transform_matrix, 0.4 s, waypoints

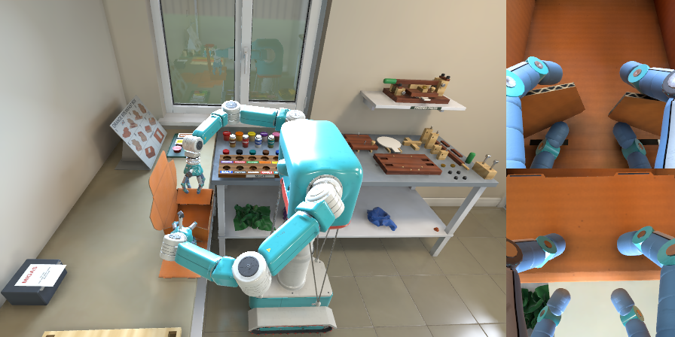R 521 -59 76, 2 27 -96, 68 -71 -18, 55, tips 0 -34 123, 35 0 122, 0 34 123, -34 0 123. L 525 159 34, -2 -81 -58, -71 -40 58, 60, tips 0 38 123, 37 0 123, 0 -36 123, -36 0 123. Base. Camera 331 896 877, -7 -81 -58, -100 4 5
right matrix: 0.732 0.681 0.021 0.521 0.652 -0.709 0.267 -0.059 0.197 -0.182 -0.963 0.076; gripper: 0.055; thumb: 0.000 -0.034 0.123; index: 0.035 0.000 0.122; middle: 0.000 0.034 0.123; ring: -0.034 0.000 0.123
left matrix: 0.702 -0.712 -0.024 0.525 -0.429 -0.395 -0.812 0.159 0.569 0.580 -0.583 0.034; gripper: 0.060; thumb: 0.000 0.038 0.123; index: 0.037 0.000 0.123; middle: 0.000 -0.036 0.123; ring: -0.036 0.000 0.123
base: 0.000 0.000 0.000

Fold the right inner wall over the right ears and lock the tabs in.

right matrix: 0.735 0.678 0.003 0.521 0.656 -0.713 0.246 -0.059 0.169 -0.179 -0.969 0.060; index: 0.033 0.000 0.123
left matrix: 0.709 -0.704 -0.037 0.523 -0.425 -0.386 -0.819 0.158 0.562 0.596 -0.573 0.019; gripper: 0.089; index: 0.034 0.000 0.123; middle: 0.000 -0.064 0.123; ring: -0.060 0.000 0.123
